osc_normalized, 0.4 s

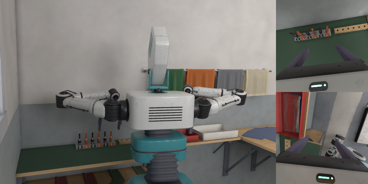R 327 -268 170, 14 -1 -99, -97 -22 -13, 119. L 440 213 157, 40 6 -92, 14 -99 0, 118. Base. Camera -1199 391 609, 97 -22 -13, -22 -98 2

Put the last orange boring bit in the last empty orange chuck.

[0.000, 0.000, 0.000, 0.002, 0.002, 0.002, -1.00, -0.127, 0.120, 0.082, -0.005, -0.023, -0.002, -1.00, 0.000, 0.000, 0.000]
